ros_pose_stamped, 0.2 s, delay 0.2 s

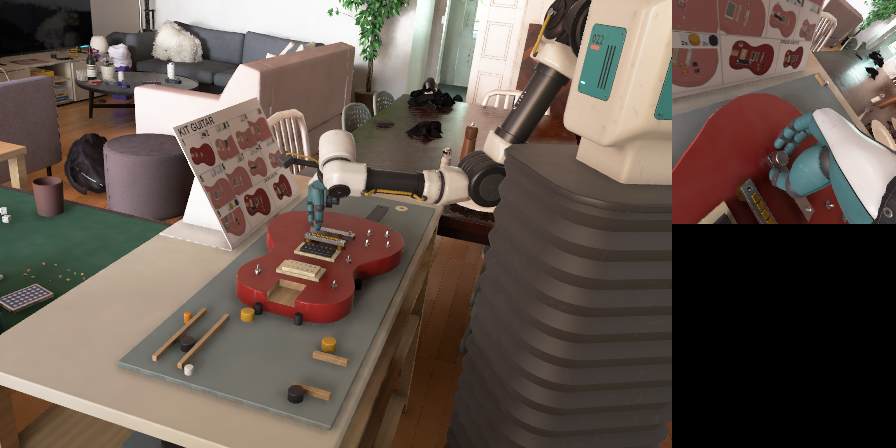R 440 -357 80, 0 1 -100, -2 -100 -1, 26, tips 14 26 124, 24 67 126, 6 67 125, -10 42 58, -22 41 52. Base. Camera 666 843 604, -20 -90 -40, -98 18 9
pose: {position: {x: 0.4399, y: -0.3573, z: 0.0797}, orientation: {x: -1.000, y: 0.012, z: 0.002, w: 0.006}}
gripper: {position: 0.0258}
thumb: {thumb_x: 0.0144, thumb_y: 0.0261, thumb_z: 0.1240}
index: {index_x: 0.0243, index_y: 0.0671, index_z: 0.1257}
middle: {middle_x: 0.0058, middle_y: 0.0666, middle_z: 0.1254}
ring: {ring_x: -0.0101, ring_y: 0.0416, ring_z: 0.0576}
little: {little_x: -0.0223, little_y: 0.0408, little_z: 0.0522}
base: {forward: 0.0000, left: 0.0000, turn_left: 0.000}

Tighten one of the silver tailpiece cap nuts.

pose: {position: {x: 0.4379, y: -0.3585, z: 0.0801}, orientation: {x: -0.886, y: -0.463, z: -0.001, w: 0.002}}
gripper: {position: 0.0271}
thumb: {thumb_x: 0.0149, thumb_y: 0.0258, thumb_z: 0.1239}
index: {index_x: 0.0244, index_y: 0.0682, index_z: 0.1258}
middle: {middle_x: 0.0058, middle_y: 0.0676, middle_z: 0.1254}
ring: {ring_x: -0.0100, ring_y: 0.0404, ring_z: 0.0643}
little: {little_x: -0.0216, little_y: 0.0392, little_z: 0.0584}
base: {forward: -0.0001, left: 0.0001, turn_left: 0.000}
